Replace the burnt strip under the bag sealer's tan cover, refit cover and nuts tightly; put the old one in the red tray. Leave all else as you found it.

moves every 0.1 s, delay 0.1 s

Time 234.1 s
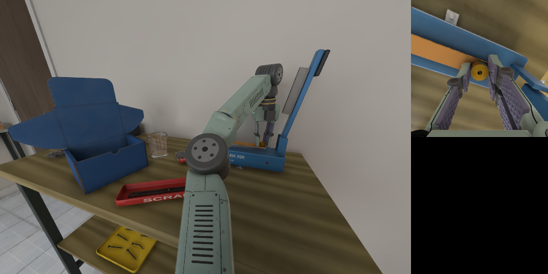C520 R558552379507600505600493495025e502539320

R500498500504553502500
R499498499504550502500e498499500
R498498499503537501500
R498498499502522501500
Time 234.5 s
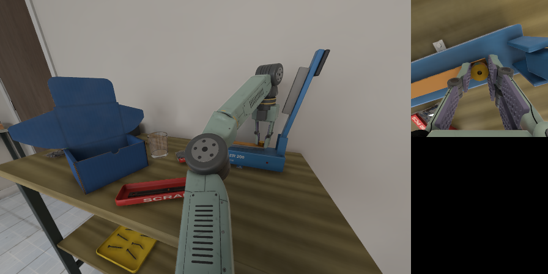C520 R559552380508600506567499426025e501539320

R499498500501508501500
hold
hold
R500498500501508501500
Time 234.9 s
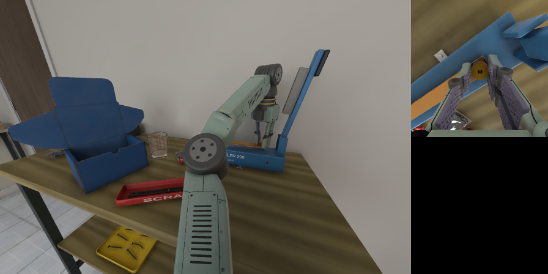C520 R558552380508600506558500419024e501539320

R500498500502516501500
R500498500502520501500
R499498500502519501500
R499498499501513501500
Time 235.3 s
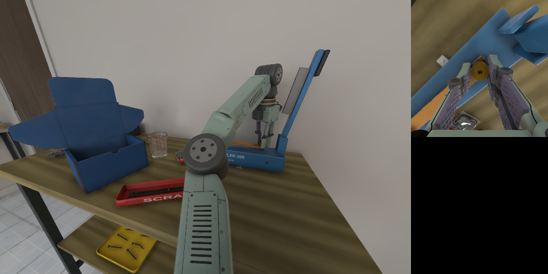C520 R559552380508600505541502409024e502539320

R499498499501506501513
hold
hold
hold
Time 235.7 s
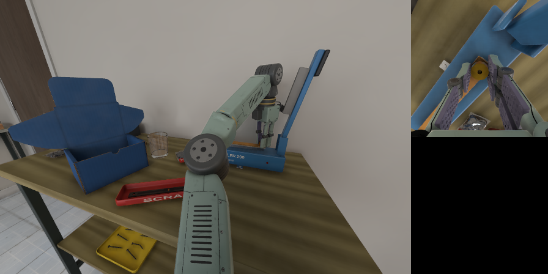C520 R558552379508600506533503406028e502539320

hold
hold
R500500500
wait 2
R500494500501494499500
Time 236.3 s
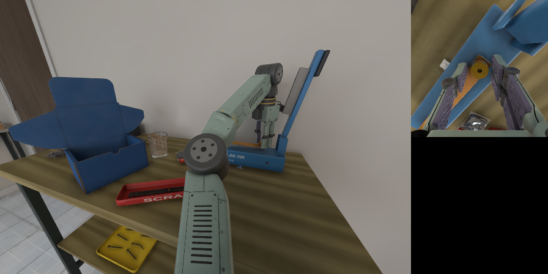C520 R558551380508600506533503406037e502539320

R500488500502487498513
R498485498502483497500
R496485497503482497500
R488486492504483497500
